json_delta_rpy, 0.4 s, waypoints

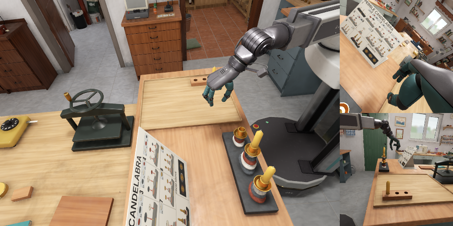R 594 385 1046, 1 -1 -100, 93 36 1, 37, tips 15 21 122, 24 73 123, 6 74 123, -9 32 78, -18 32 70. Base. Camera 650 913 1532, 17 -67 -72, -98 -15 -9

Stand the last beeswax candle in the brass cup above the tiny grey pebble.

{"arm": {"position": {"x": 56.5, "y": -132.2, "z": -27.8}, "rotation": {"roll": 0.1, "pitch": 0.1, "yaw": 8.0}, "thumb": {"thumb_x": 0.1, "thumb_y": 0.6, "thumb_z": -0.8}, "index": {"index_x": 0.0, "index_y": 0.7, "index_z": 0.3}, "middle": {"middle_x": 0.0, "middle_y": 0.2, "middle_z": 0.0}, "ring": {"ring_x": 0.0, "ring_y": -0.1, "ring_z": -0.3}, "little": {"little_x": 0.2, "little_y": 0.3, "little_z": 0.9}}, "base": {"forward": -0.2, "left": 0.1, "turn_left": 0.0}}
